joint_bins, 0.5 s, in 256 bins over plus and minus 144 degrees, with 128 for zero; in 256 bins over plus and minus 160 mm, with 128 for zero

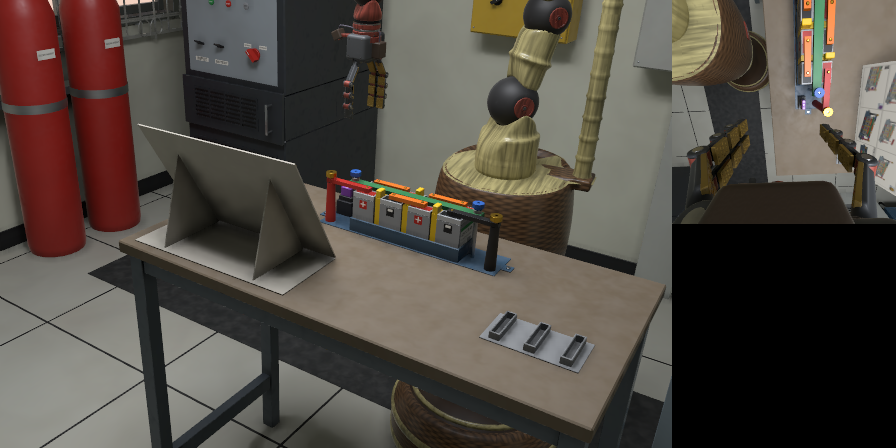R joints 47 -16 24 109 0 62 -131, 318 -296 259, 0 -1 -100, 99 -11 0, 110. Torso joints 186. Base. Camera 1799 413 713, -80 -42 -42, -47 88 2

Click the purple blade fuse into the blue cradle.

128 128 128 128 128 128 128 254 128 128 128 128
